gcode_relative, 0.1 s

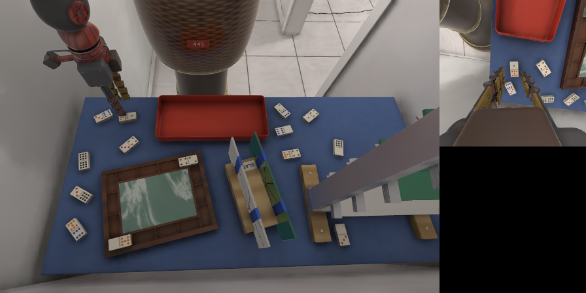R 336 -218 834, 0 0 -100, 98 17 0, 40. Base. Camera 719 15 1374, -41 5 -91, 5 100 4

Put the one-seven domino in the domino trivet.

G91 G1 X1.0 Y0.3 Z-5.6 A0.0 B0.0 C0.2 S39.8
